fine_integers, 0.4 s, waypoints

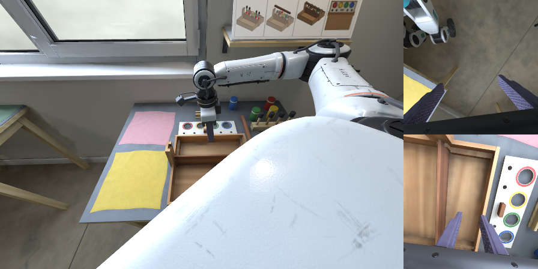R 377 -328 109, -8 -9 -99, 76 -65 -1, 42. L 341 371 262, 0 0 -100, 0 100 0, 128. Base. Head -42 50. Camera 127 -52 551, 48 -43 -77, -67 -74 0
37718,-32773,10920,28063,13005,-1765,4216,34069,37133,26195,-5,31412,-5,12800,0,0,0,-7331,8742

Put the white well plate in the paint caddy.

44390,-37958,8724,28475,13194,-235,4216,34073,37135,26188,-6,31414,1,12800,12,6,3,-7326,8741
